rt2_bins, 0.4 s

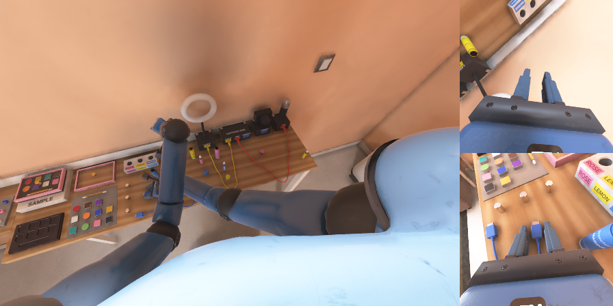R 501 273 821, 20 74 -64, 97 -26 0, 33. L 622 108 1096, 68 35 -65, 36 61 71, 27. Base. Camera 97 -21 1656, 51 -16 -85, -30 -95 0

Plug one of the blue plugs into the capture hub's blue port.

0 128 128 127 127 128 128 166 128 128 128 128 128 128 183 128 128 128
